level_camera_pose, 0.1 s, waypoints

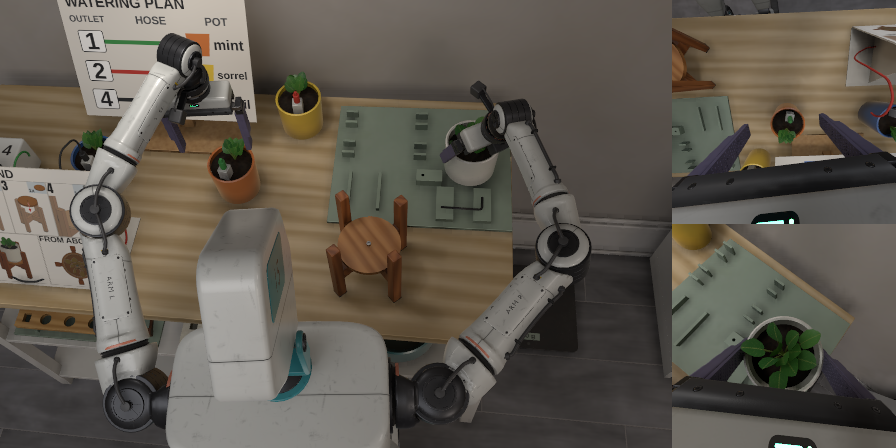R 206 1264 896, -18 90 39, 92 0 40, 121. L -337 1102 818, 0 100 0, -100 0 1, 128. Base. Camera 1354, -7 87 49, 100 8 0
R552816474482590539592500540121 L416776455500600500400500501128 B500500500

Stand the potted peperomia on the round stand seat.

R552812474482590540592500540111 L416775454
